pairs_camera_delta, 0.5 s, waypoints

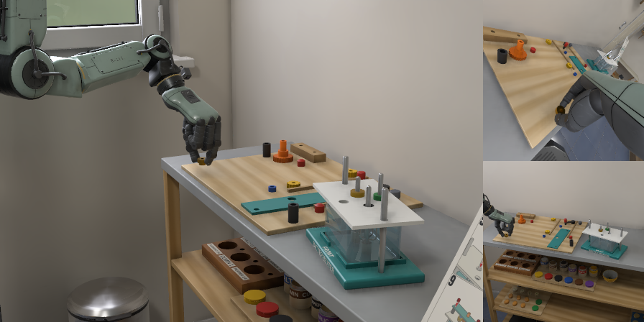R -92 -10 1577, 1 96 28, 79 17 -59, 7, tips 20 38 148, 21 74 150, 9 53 77, -13 49 69. Camera 477, -1 -96 -28

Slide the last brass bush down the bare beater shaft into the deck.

position x=+60 y=-14 z=-90 rotation rx=-0.3 ry=-5.4 rz=-1.7 grip=-7 thumb thumb_x=+1 thumb_y=+10 thumb_z=-3 index index_x=+1 index_y=-10 index_z=-3 middle middle_x=+0 middle_y=+1 middle_z=-2 ring ring_x=+0 ring_y=+2 ring_z=-2
